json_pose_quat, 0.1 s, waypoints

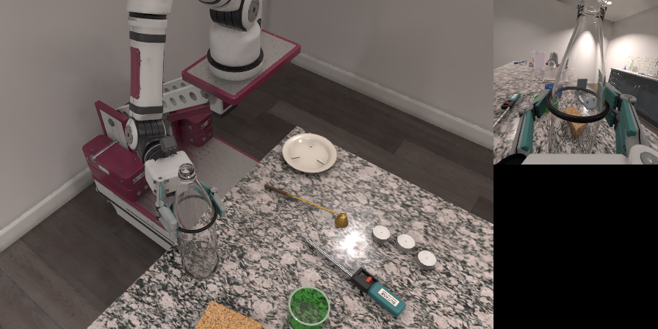R 624 -571 1095, 93 -38 -1, -37 -92 12, 81. Camera 986 -895 1752, -41 54 -74, 79 61 0
{"arm": {"position": [0.624, -0.571, 1.095], "rotation": [0.177, 0.704, -0.095, 0.681], "gripper": 0.081}}

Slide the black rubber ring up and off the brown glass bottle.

{"arm": {"position": [0.623, -0.571, 1.096], "rotation": [0.176, 0.701, -0.098, 0.684], "gripper": 0.072}}
